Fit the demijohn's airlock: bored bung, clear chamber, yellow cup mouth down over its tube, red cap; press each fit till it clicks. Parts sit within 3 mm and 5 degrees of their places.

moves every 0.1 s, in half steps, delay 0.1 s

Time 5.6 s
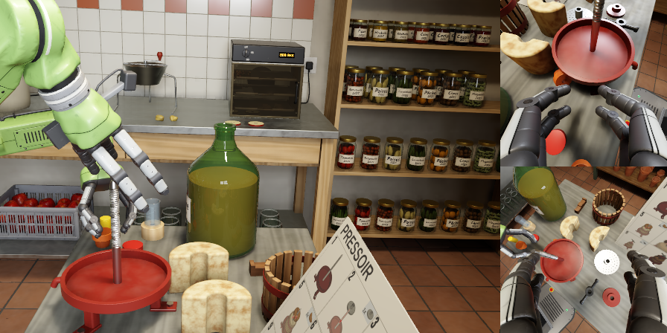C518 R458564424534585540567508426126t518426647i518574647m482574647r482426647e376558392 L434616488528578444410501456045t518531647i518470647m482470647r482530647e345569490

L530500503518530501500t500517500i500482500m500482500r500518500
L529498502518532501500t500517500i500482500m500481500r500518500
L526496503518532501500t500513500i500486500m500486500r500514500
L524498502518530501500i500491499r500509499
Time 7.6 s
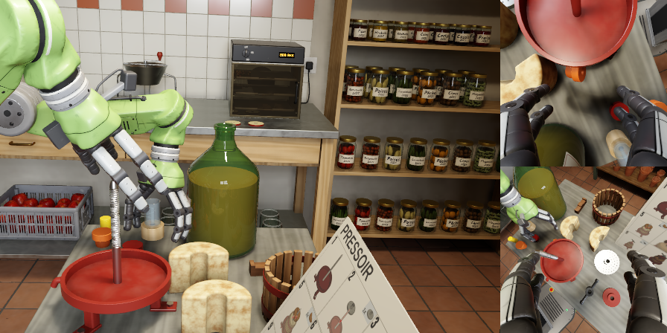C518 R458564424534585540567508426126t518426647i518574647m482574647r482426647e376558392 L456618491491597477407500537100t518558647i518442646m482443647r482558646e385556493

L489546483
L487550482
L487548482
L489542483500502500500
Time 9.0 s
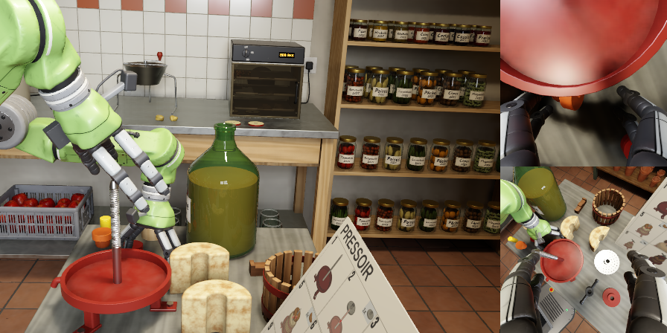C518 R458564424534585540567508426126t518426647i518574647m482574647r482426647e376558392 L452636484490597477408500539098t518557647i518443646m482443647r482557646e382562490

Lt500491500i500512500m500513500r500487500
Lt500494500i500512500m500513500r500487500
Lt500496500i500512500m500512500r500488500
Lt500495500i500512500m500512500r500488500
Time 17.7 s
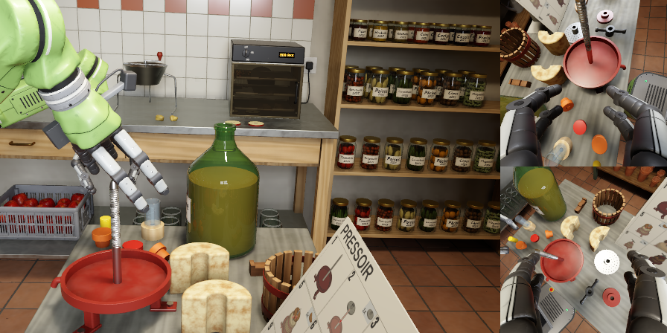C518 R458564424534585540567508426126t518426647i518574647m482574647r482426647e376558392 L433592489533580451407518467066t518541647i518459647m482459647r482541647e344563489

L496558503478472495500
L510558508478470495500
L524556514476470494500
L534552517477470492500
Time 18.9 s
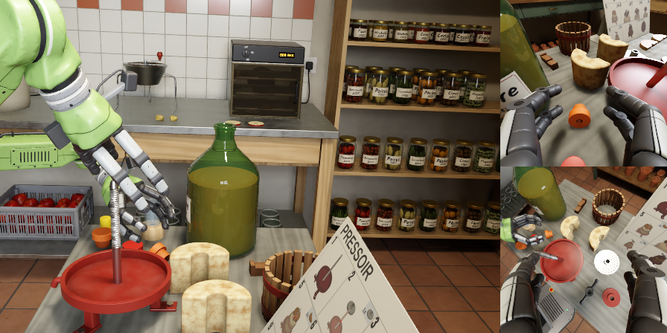C518 R458564424534585540567508426126t518426647i518574647m482574647r482426647e376558392 L455618496571550451443500418066t518541647i518459647m482459647r482541647e344572490

hold
hold
hold
hold
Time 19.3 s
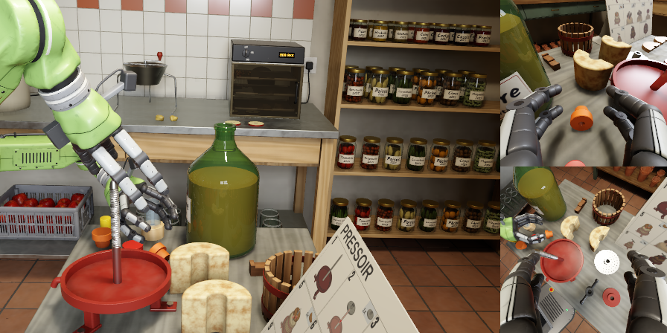C518 R458564424534585540567508426126t518426647i518574647m482574647r482426647e376558392 L456618496572550451444500417066t518541647i518459647m482459647r482541647e344572490

L500516500500496500500
L502534501500494500500
L500546500500494500500
L500548500t500497500i500503500m500503500r500497500
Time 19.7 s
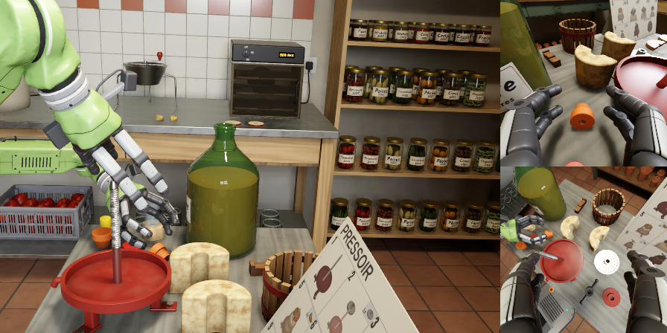C518 R458564424534585540567508426126t518426647i518574647m482574647r482426647e376558392 L456623497573550453446500416066t518541647i518459647m482459647r482541647e344573490

L497540501t500492500i500508500m500508500r500492500
L497530501t500488500i500512500m500512500r500488500
L498514499t500488500i500512500m500512500r500488500
Lt500497499i500505499m500505499r500495499
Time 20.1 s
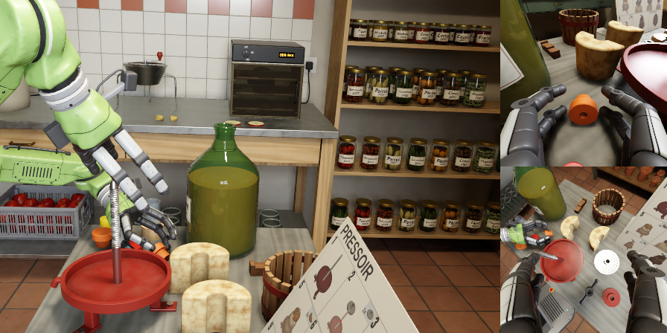C518 R458564424534585540567508426126t518426647i518574647m482574647r482426647e376558392 L456631497573550454447500415047t518531647i518468647m482468647r482532647e346574491

L498498499t500486496i500520494m500520494r500480494
Lt500477491i500533486m500535486r500465485
Lt500472488i500539481m500543480r500457479
Lt500486494i500520491m500538484r500462483
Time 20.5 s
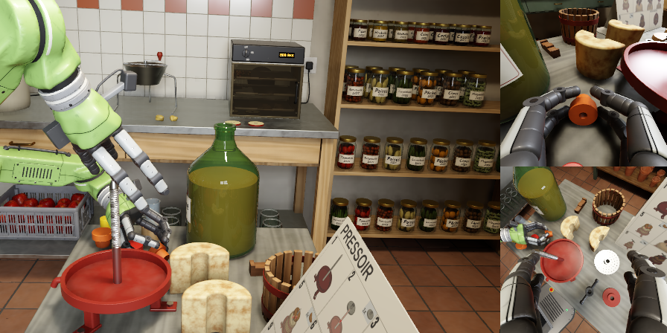C518 R458564424534585540567508426126t518426647i518574647m482574647r482426647e376558392 L456631497573550454447500415001t518511641i518494638m482472646r482527646e346574491

Lt500516507i500478510m500503501r500497501
Lt500516507i500476510
Lm500503501r500497501
L498496499i500491502m500505500
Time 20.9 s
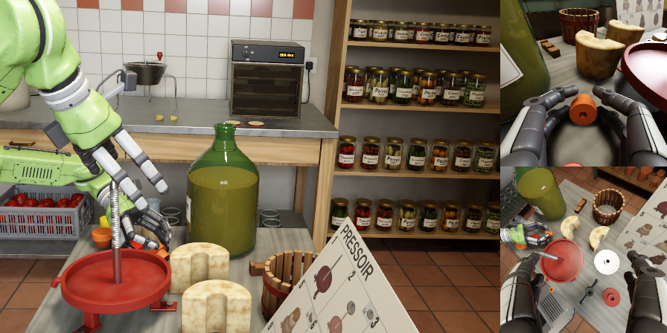C518 R458564424534585540567508426126t518426647i518574647m482574647r482426647e376558392 L456631497573550454447500415026t518522646i518481645m482472647r482528647e346574491

L498488499t500501500m500507500r500494500
L498478499m500508499r500493499
L498470499m500509499r500492499
L498468499m500509498r500491498
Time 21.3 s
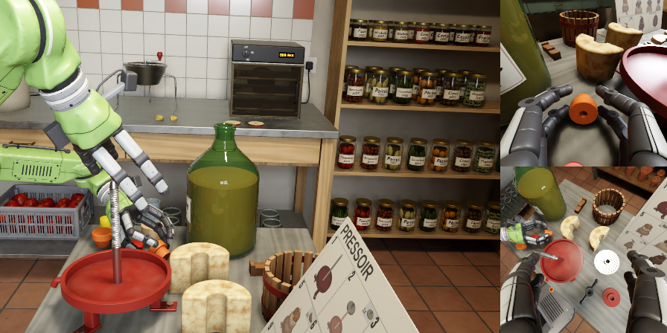C518 R458564424534585540567508426126t518426647i518574647m482574647r482426647e376558392 L456628497573550454447500415033t518525646i518476646m482471648r482529648e345574491

L498478499m500510497r500490498
Lm500511497r500489497
Lr500488497
L498498499m500511497r500487497
L498498499502500501500m500512496
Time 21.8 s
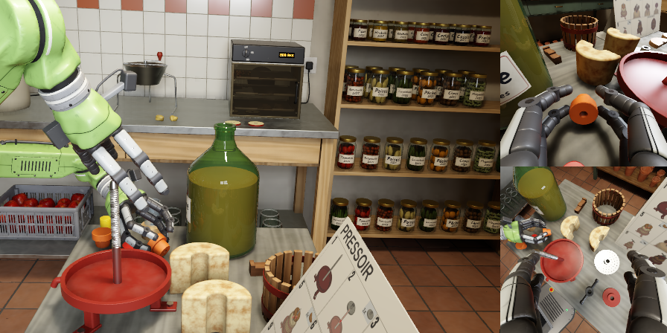C518 R458564424534585540567508426126t518426647i518574647m482574647r482426647e376558392 L456625497573550454447500415033t518525646i518476646m482472648r482529648e344573490

L498498499505498507500m500513496r500486496
L499496497511496517500
L499496497516496525500m500514496r500485495
L499498497519494531500r500484495
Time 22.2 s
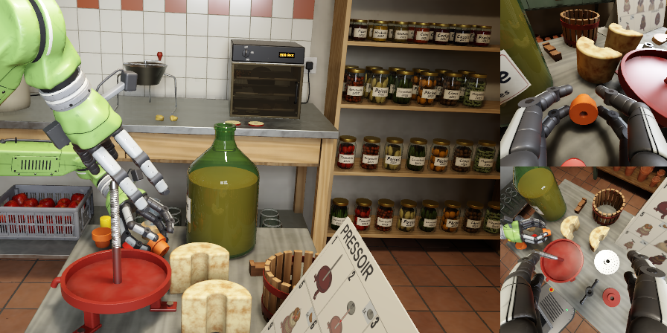C518 R458564424534585540567508426126t518426647i518574647m482574647r482426647e376558392 L456625497571556457448500415033t518525646i518476646m482472647r482528647e344573490

L499500497520494534500m500515496
L500498500520494534500m500516496r500484496
L500500500518494533500r500483495
L500500500518494533500m500517495
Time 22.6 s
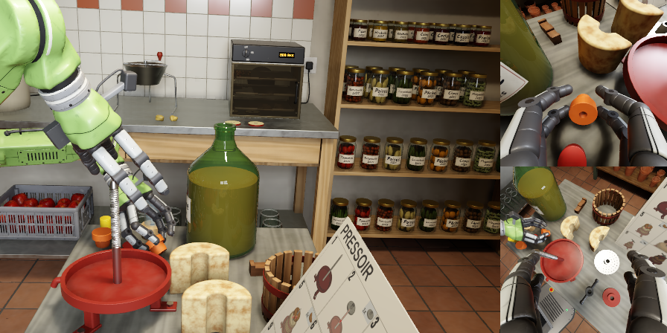C518 R458564424534585540567508426126t518426647i518574647m482574647r482426647e376558392 L456626497557576469452500413033t518525646i518476646m482472647r482528647e348570490

L498502499517494535500r500482495e546488503
L500502500517494535500m500518495
L498506499519494536500m500519495r500481495
L501504498517494535500
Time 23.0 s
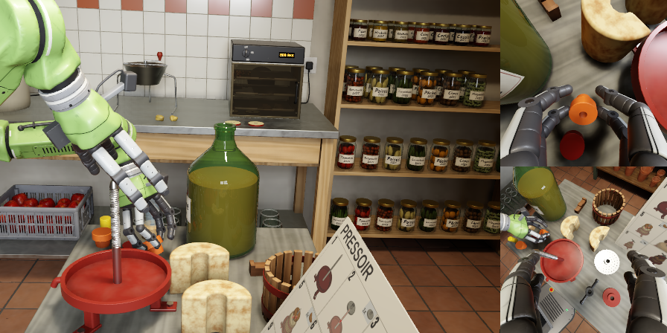C518 R458564424534585540567508426126t518426647i518574647m482574647r482426647e376558392 L456627498537591481456500410033t518525646i518476646m482472647r482527647e357567490

L498506499517494535500m500520494
L500508500516494537500r500480494
L499510502515494536500m500521494
L499508502515494536500r500479494
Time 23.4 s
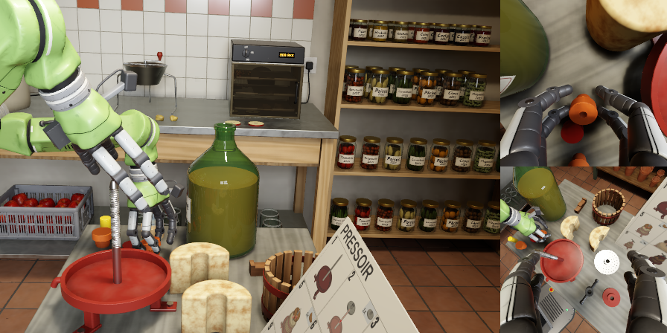C518 R458564424534585540567508426126t518426647i518574647m482574647r482426647e376558392 L455629498513599494460500408033t518525646i518476646m482472647r482527647e370561490

L496508500514496533500m500522493
L497506501512496527500r500478493
L496510500506496517500m500523493
L498510499503498506500t500504500i500496500m500519494r500481494
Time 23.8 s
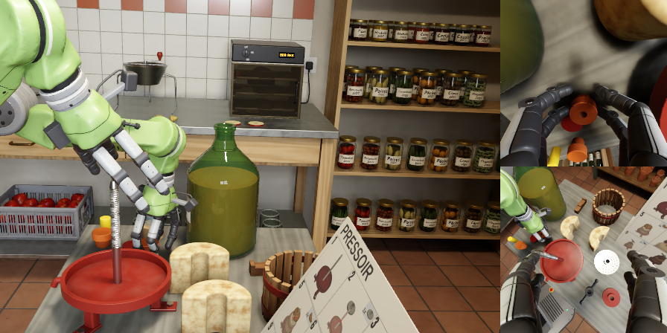C518 R458564424534585540567508426126t518426647i518574647m482574647r482426647e376558392 L454632499490599504463500407033t518525646i518476646m482473647r482527647e385554489

L497508498t500509500i500490500m500513495r500487495
Lt500514500i500486500m500506496r500495497
Lt500513500i500486500m500501497r500500498
Lm500498498r500502498
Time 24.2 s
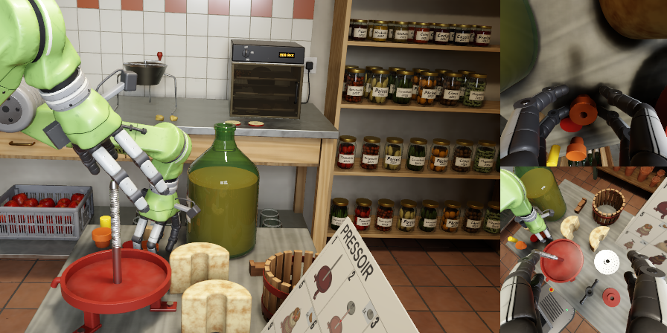C518 R458564424534585540567508426126t518426647i518574647m482574647r482426647e376558392 L454634499487599505464500407050t518533646i518467646m482472646r482528646e387553489

Lm500496499r500503499
Lm500494500r500505500
Lm500493501r500507501
Lm500491502r500509501
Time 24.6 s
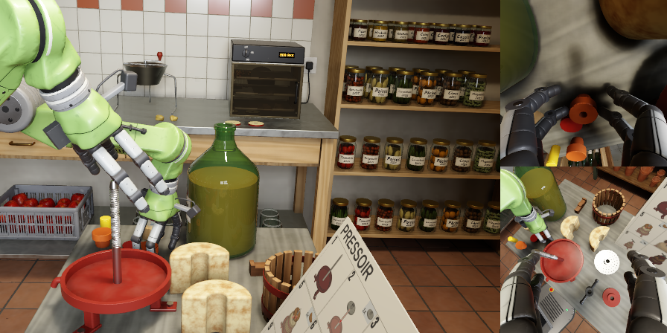C518 R458564424534585540567508426126t518426647i518574647m482574647r482426647e376558392 L454634499487599505464500407067t518541646i518458646m482468644r482532645e387553489

Lm500493502r500508501
Lm500495501r500505501
hold
hold
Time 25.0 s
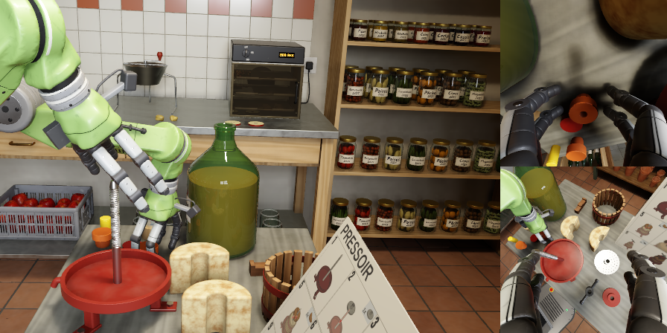C518 R458564424534585540567508426126t518426647i518574647m482574647r482426647e376558392 L454634499487599505464500407067t518542646i518458646m482459646r482542646e387553489

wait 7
L497496501496500491500t500498500i500503500m500503500r500497500
L495492502493500480500t500494499i500509499m500509499r500491499
L490490501489498474500t500498500i500503500m500503500r500497500
L491488500488498468500t500501500i500499500m500499500r500501500
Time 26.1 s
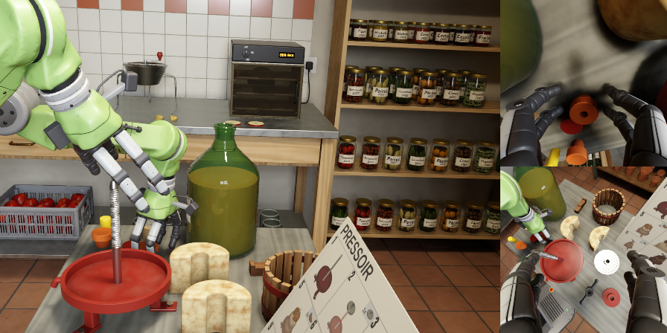C518 R458564424534585540567508426126t518426647i518574647m482574647r482426647e376558392 L454633499494600503464500407062t518539646i518461646m482461646r482539646e382555490

L493490501487498465500i500496501m500496501
L493490501487498465500
L493490501487498465500
L490492501487500465500
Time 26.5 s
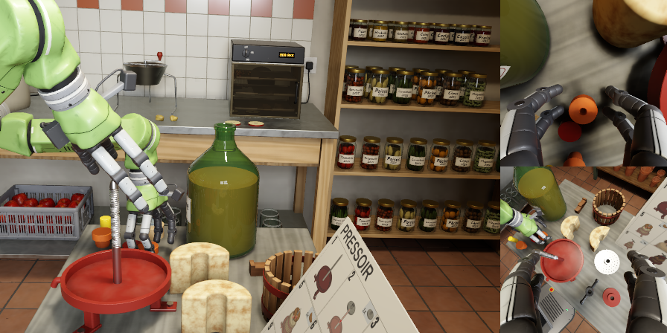C518 R458564424534585540567508426126t518426647i518574647m482574647r482426647e376558392 L454631499517598494465500406064t518540646i518460647m482460647r482539646e367562490

L490492501487500465500
L490492501487498465500
L491492500487498465500
L490494501487498465500
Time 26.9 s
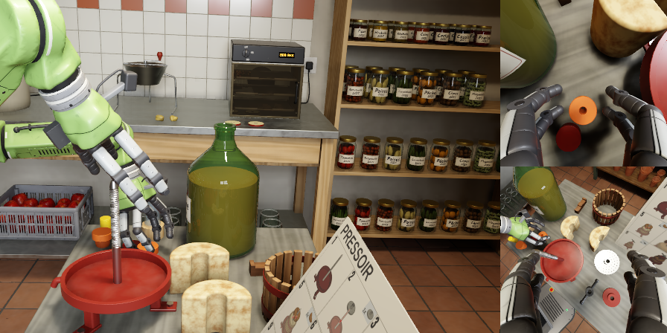C518 R458564424534585540567508426126t518426647i518574647m482574647r482426647e376558392 L453629499541590485466500406064t518540646i518460647m482460647r482539646e353567489

L492494502490498469500
L493496501493498476500
L496496500496500486500
L498498499498500495500
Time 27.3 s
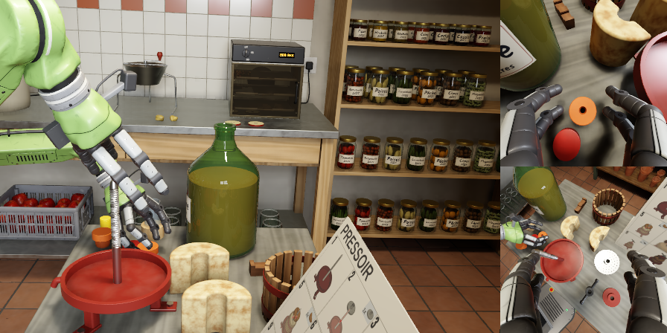C518 R458564424534585540567508426126t518426647i518574647m482574647r482426647e376558392 L452627499559578480467500406064t518540646i518460647m482460647r482539646e342570487

hold
hold
L498504499
L498508499t500497500i500503500m500503500r500497500
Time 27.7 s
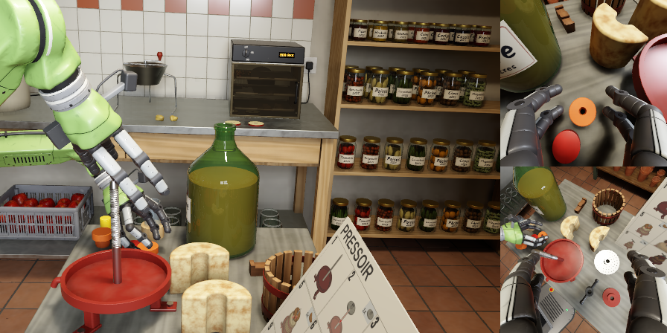C518 R458564424534585540567508426126t518426647i518574647m482574647r482426647e376558392 L452627499561577479467500406064t518540646i518460647m482460647r482539646e341571487

L498512499t500492500i500508500m500508500r500492500
L498510499t500488500i500512500m500512500r500488500
Lt500488500i500512500m500512500r500488500
Lt500497500i500505499m500505499r500496500
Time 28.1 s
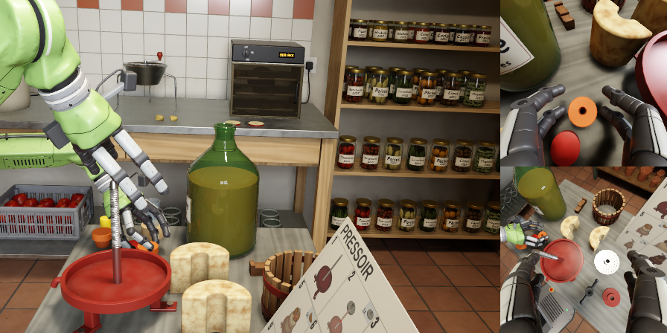C518 R458564424534585540567508426126t518426647i518574647m482574647r482426647e376558392 L452630499561577479467500406050t518533646i518467647m482467647r482533646e342571487

Lt500490497i500518494m500519494r500482495
Lt500479492i500532486m500535485r500466486
Lt500472487i500539479m500544477r500456477
Lt500483492i500523488m500540481r500459480
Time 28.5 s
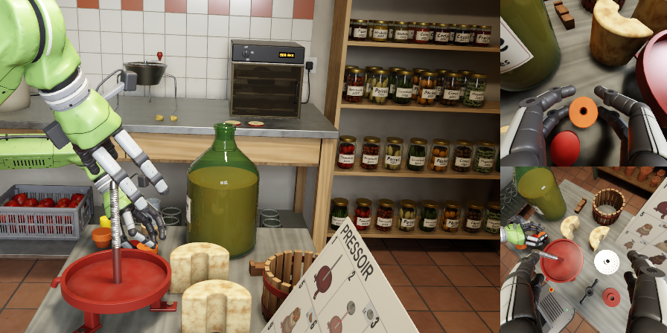C518 R458564424534585540567508426126t518426647i518574647m482574647r482426647e376558392 L452630499561577479467500406015t518518643i518487641m482472646r482528646e342571487

Lt500514507i500478511m500503502r500496501
Lt500515507i500477511m500503502
Lm500504502r500496502
Lm500507500r500494500
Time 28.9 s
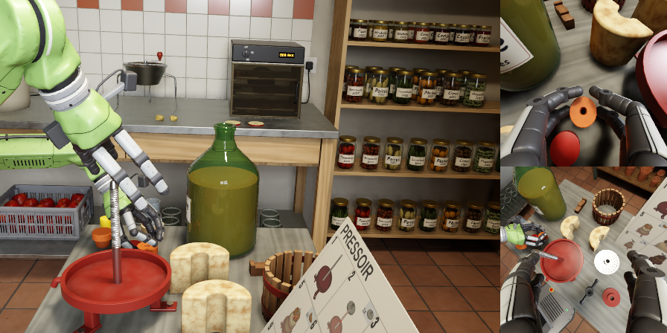C518 R458564424534585540567508426126t518426647i518574647m482574647r482426647e376558392 L452630499561577479467500406017t518519645i518485644m482472647r482528647e342571487

L498488499m500508499r500493499
L500476500i500499500m500509498r500491498
L500456500m500510498r500490498
L498442499m500511497r500489498
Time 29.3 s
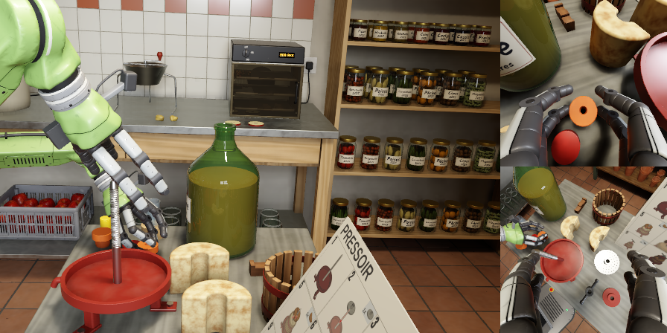C518 R458564424534585540567508426126t518426647i518574647m482574647r482426647e376558392 L452628499561577479467500405031t518524646i518476646m482471648r482528648e342571487

L498444499m500512497
L498456499m500513496r500488497
L498474499m500514496r500486496
Lm500514496
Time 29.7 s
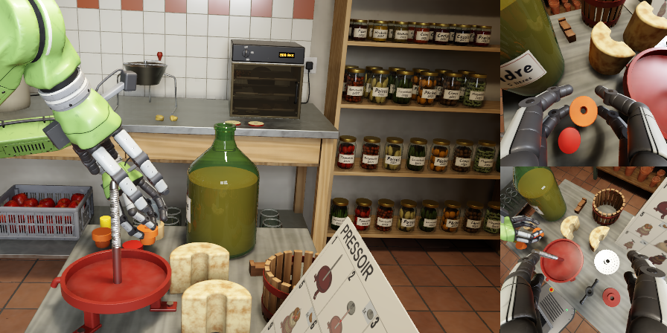C518 R458564424534585540567508426126t518426647i518574647m482574647r482426647e376558392 L452617499561577479467500405032t518524646i518476646m482472648r482529648e341569487

Lm500515496r500485496
Lr500484495
Lm500516495r500483495
L500494500m500517495r500483495
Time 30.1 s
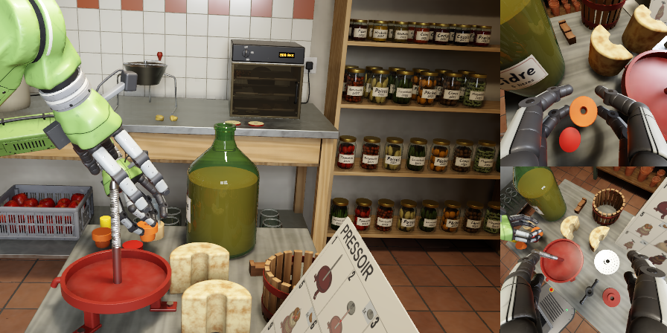C518 R458564424534585540567508426126t518426647i518574647m482574647r482426647e376558392 L452616499561577479467500406032t518524646i518476646m482472648r482528648e341568487

L503478504500498500500r500482494
L506458506500496500500m500518494
L511434509500492500500m500519494r500481494
L517414511499486497500m500520493r500481494
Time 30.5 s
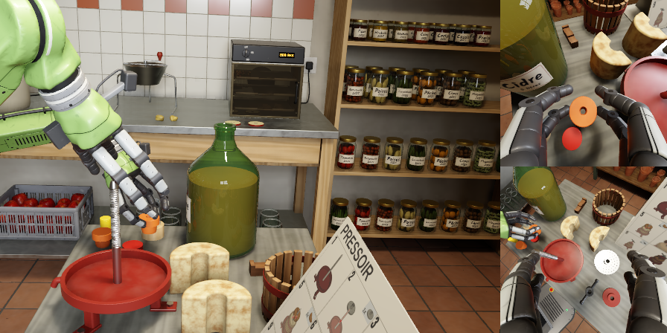C518 R458564424534585540567508426126t518426647i518574647m482574647r482426647e376558392 L453611500561577480469500405032t518524646i518476646m482472647r482527647e342567487

L520400513499484497500r500480494e524484506
L521396512500482500500m500521493r500479493e530482508
L523394513500480500500m500521493
R498498499 L524394514500478500500m500522493r500478493
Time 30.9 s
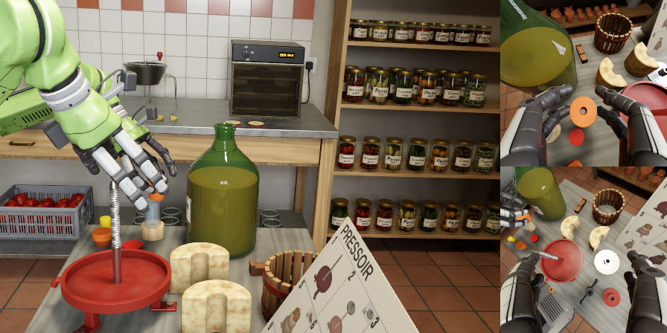C518 R458564424534585540567508426126t518426647i518574647m482574647r482426647e376558392 L458590503564576488481500402032t518524646i518476646m482473647r482527647e346564488

L526398515500476500500r500477493
L531398515502476501500m500523493
L536400518500478500500m500524492r500476492
L543402522500478500500
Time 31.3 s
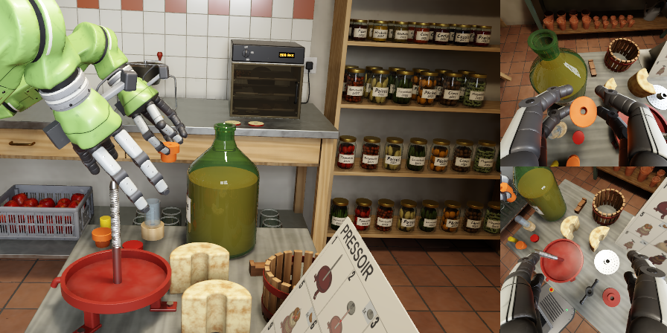C518 R458564424534585540567508426126t518426647i518574647m482574647r482426647e376558392 L464569507565576499498500400032t518524646i518476646m482473647r482527647e355557490

L549408527500478500500m500525492r500475492
L555418533500478500500
L560436536500482500500m500526491r500474491
L565456540502484501500r500473491
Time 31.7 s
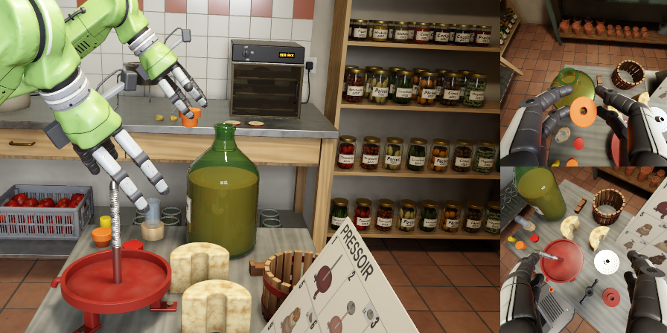C518 R458564424534585540567508426126t518426647i518574647m482574647r482426647e376558392 L475552514564576508514500401032t518524646i518476646m482473647r482527647e369546493

L568484542502486501500m500527491
L565502540501488498500m500528491r500472491
L550512530501492498500r500472490
L531510517m500529490
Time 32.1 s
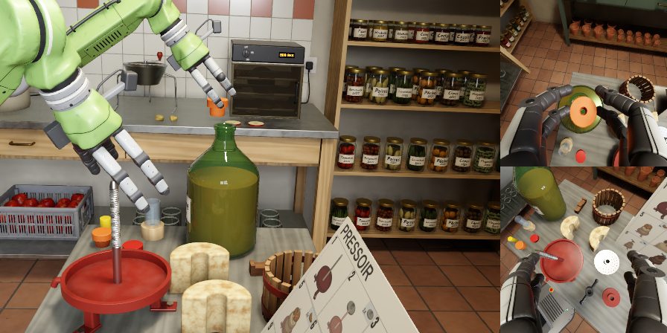C518 R458564424534585540567508426126t518426647i518574647m482574647r482426647e376558392 L490549522562577514523500403032t518524646i518476646m482473647r482527647e383537497

L512506507501498498500r500471490
Lr500471489
Lm500530489r500470489
L497498498501500498500
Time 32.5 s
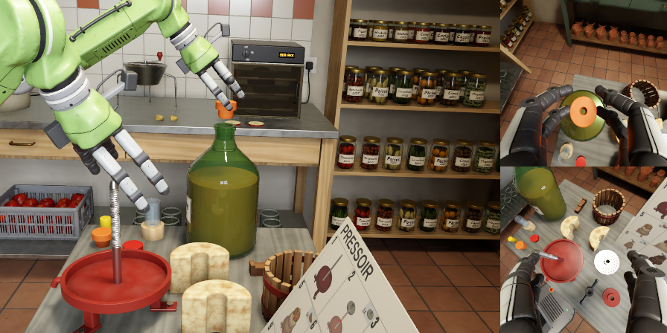C518 R458564424534585540567508426126t518426647i518574647m482574647r482426647e376558392 L493550524562577515524500403032t518524646i518476646m482474647r482527647e386536498

Lr500469488
Lm500531488
L498504499r500468488
L497514501m500532488
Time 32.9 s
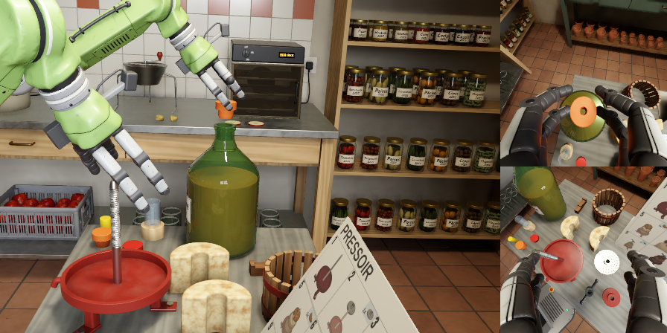C518 R458564424534585540567508426126t518426647i518574647m482574647r482426647e376558392 L493550524562577516524500403032t518524646i518476646m482474647r482526647e386536498

L497520501r500468487
L497520501m500533487r500467487
L497518501
L496520500m500534486
